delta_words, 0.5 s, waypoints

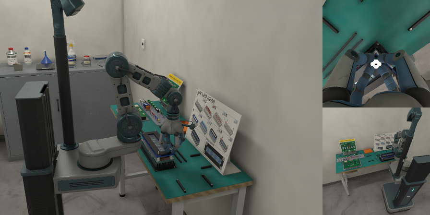R 68 694 1276, 0 100 0, -92 0 -38, 18, tips 0 -19 156, 18 0 157, 0 18 156, -19 0 156. Base. Camera 792, 1 36 93, 100 -3 0

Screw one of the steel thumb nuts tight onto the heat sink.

R up 2 ccw 20 open 8t500495500i505500500m500505500r495500500 B500500500
